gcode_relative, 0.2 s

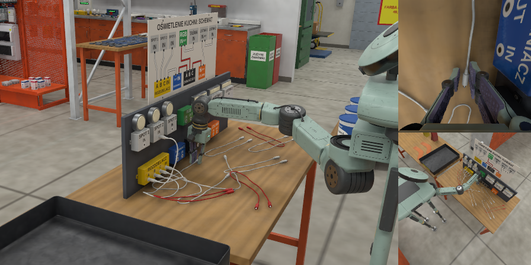R 858 -266 21, 10 -7 -99, 99 -2 10, 18. Base. Camera 118 1287 729, 40 -86 -32, -90 -44 3

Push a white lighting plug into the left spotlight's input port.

G91 G1 X-9.4 Y0.4 Z-1.0 A-1.7 B3.2 C-2.3 S17.9
